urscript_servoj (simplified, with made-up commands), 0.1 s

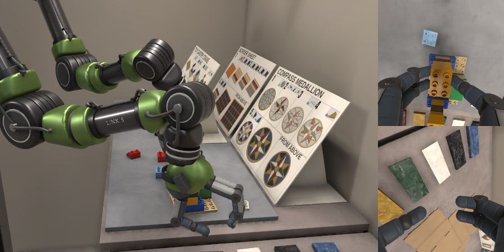R joints 20 23 87 -6 -113 -8, 632 -436 91, 55 -21 -81, 80 -14 58, 40, tips 0 -29 129, 12 28 130, -12 28 131. L joints -43 28 82 -31 -88 -128, 544 -135 115, -3 -1 -100, 97 25 -3, 25, tips 0 21 144, 12 -21 146, -12 -21 146. Torso joints 646. Base. Camera 568 -1005 495, 0 94 -34, 100 1 3
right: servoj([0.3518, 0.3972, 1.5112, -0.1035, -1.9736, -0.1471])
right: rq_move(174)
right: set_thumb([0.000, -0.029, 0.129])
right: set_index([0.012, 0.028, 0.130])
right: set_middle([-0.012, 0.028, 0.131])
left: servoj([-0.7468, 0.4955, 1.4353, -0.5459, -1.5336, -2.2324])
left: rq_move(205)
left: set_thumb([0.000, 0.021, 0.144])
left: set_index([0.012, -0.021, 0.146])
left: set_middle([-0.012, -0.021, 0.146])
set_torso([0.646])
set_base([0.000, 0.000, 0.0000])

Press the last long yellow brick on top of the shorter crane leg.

right: servoj([0.3517, 0.3970, 1.5126, -0.1037, -1.9750, -0.1516])
right: rq_move(192)
right: set_thumb([0.000, -0.025, 0.129])
right: set_index([0.012, 0.024, 0.130])
right: set_middle([-0.012, 0.024, 0.131])
left: servoj([-0.7476, 0.4943, 1.4358, -0.5466, -1.5340, -2.2319])
left: rq_move(232)
left: set_thumb([0.000, 0.017, 0.142])
left: set_index([0.012, -0.018, 0.145])
left: set_middle([-0.012, -0.018, 0.145])
